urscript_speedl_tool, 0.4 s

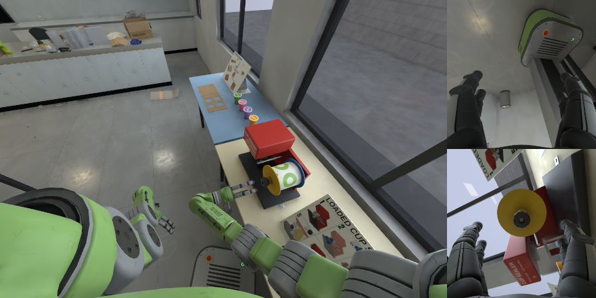R 126 701 311, 95 0 32, -12 93 35, 126, tips 18 -74 147, 18 74 146, -18 74 147, -18 -74 147. L -366 966 160, 22 82 -53, 98 -18 12, 126, tips 18 74 147, 18 -74 147, -18 -74 147, -18 74 147. Base. Camera 1651, 0 78 62, 100 0 0

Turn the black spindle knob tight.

halt
